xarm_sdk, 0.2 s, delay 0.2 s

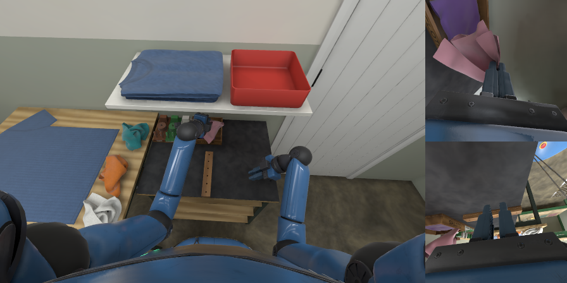R 430 -157 89, 0 60 -80, -100 0 0, 15. L 652 58 193, 79 -24 -56, 54 -17 83, 4. Head 3 54. Camera 103 4 794, 58 3 -81, 5 -100 0
right.set_servo_cartesian([429.9, -157.3, 89.4, 180.0, 37.1, -90.1])
right.set_gripper_position(139)
left.set_servo_cartesian([652.3, 58.1, 192.6, 124.4, -0.2, 73.1])
left.set_gripper_position(34)
head.move(2.9, 54.4)

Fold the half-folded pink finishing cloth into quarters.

right.set_servo_cartesian([429.8, -157.2, 89.5, 180.0, 37.1, -90.1])
left.set_servo_cartesian([617.2, 80.1, 192.1, 125.4, -0.3, 72.6])
left.set_gripper_position(0)
head.move(3.1, 54.4)
